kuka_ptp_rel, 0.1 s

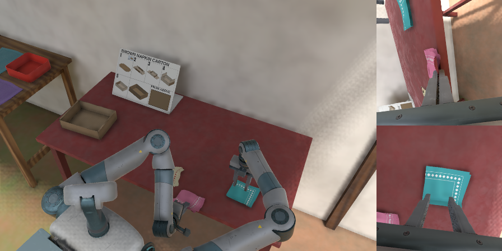R joints 102 39 -98 89 -81 90 -136, 665 -249 880, -1 0 -100, 10 -100 0, 45. L joints 107 -19 -119 128 59 -104 69, 466 -77 815, 82 11 -56, -56 -8 -83, 2. Torso joints 549. Base. Camera -229 -520 2158, 60 38 -70, 56 -83 2

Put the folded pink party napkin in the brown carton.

L: PTP_REL {A1 0.98, A2 2.48, A3 2.12, A4 0.33, A5 1.49, A6 2.51, A7 -2.72}
L: GRIP(5.1)
